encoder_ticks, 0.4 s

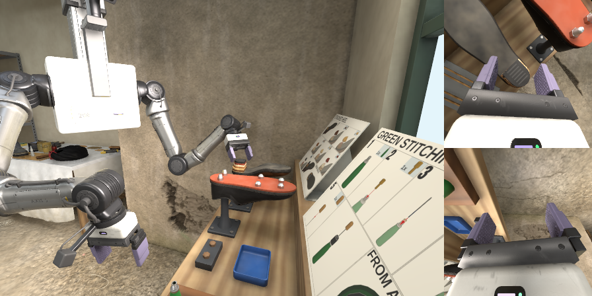R joints 47 18 -53 77 51 -90 95, 576 -95 102, 2 14 -99, -79 -61 -10, 94. L joints 16 7 35 117 34 -105 141, 480 414 226, 65 -25 -72, -36 -93 1, 69. Torso joints 394. Base. Camera 1036 -186 456, -73 64 -23, 66 75 0
2582,2250,1442,2923,2629,1021,3130,94,2233,2133,2445,3377,2435,857,3647,69,394,0,0,2048

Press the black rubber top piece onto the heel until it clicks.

2582,2249,1442,2922,2629,1021,3130,94,2248,2143,2449,3395,2441,824,3663,69,394,0,0,2048
